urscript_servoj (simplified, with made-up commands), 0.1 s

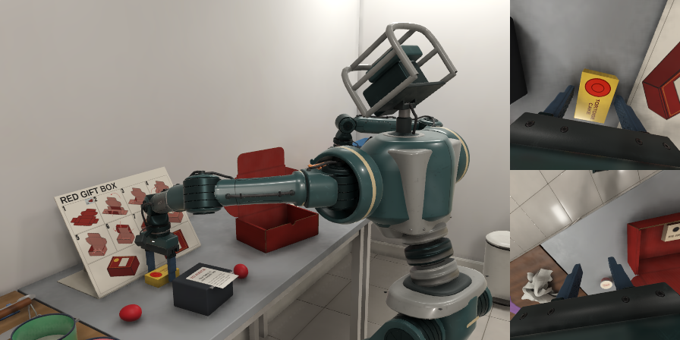R joints 100 58 -89 113 91 -92 55, 443 -248 966, 14 0 -99, 0 100 -1, 48. L joints 92 60 -113 71 98 -72 -66, 504 460 801, -1 1 -100, 97 25 -1, 74. Torso joints 331. Base. Camera -602 1022 1390, 75 -62 -23, -64 -76 -2
right: servoj([1.7417, 1.0131, -1.5620, 1.9738, 1.5940, -1.5986, 0.9584])
right: rq_move(144)
left: servoj([1.6069, 1.0385, -1.9635, 1.2357, 1.7045, -1.2504, -1.1491])
left: rq_move(84)
set_torso([0.331])
set_base([0.000, 0.000, 0.0000])

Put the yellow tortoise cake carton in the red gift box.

left: servoj([1.6009, 1.0368, -1.9627, 1.2352, 1.7029, -1.2438, -1.1484])
